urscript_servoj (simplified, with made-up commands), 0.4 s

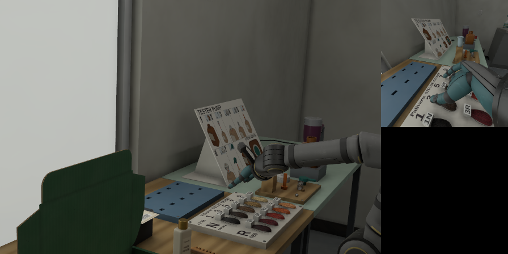R joints 9 -24 10 130 -55 44 140, 437 -91 102, 73 -1 -68, -1 -100 0, 35, tips 13 6 105, 13 71 106, 6 36 60. Torso joints 319. Base. Camera -80 1161 521, 47 -86 -19, -87 -48 5
servoj([0.1543, -0.4252, 0.1756, 2.2745, -0.9596, 0.7705, 2.4405])
rq_move(145)
set_thumb([0.013, 0.006, 0.105])
set_index([0.013, 0.071, 0.106])
set_middle([0.006, 0.036, 0.060])
set_torso([0.319])
set_base([0.000, 0.000, 0.0000])

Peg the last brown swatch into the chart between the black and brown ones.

servoj([0.1009, -0.5226, 0.1546, 2.1874, -0.8297, 0.9080, 2.2628])
rq_move(144)
set_thumb([0.013, 0.007, 0.105])
set_middle([0.005, 0.036, 0.061])
set_base([0.000, 0.000, -0.0001])
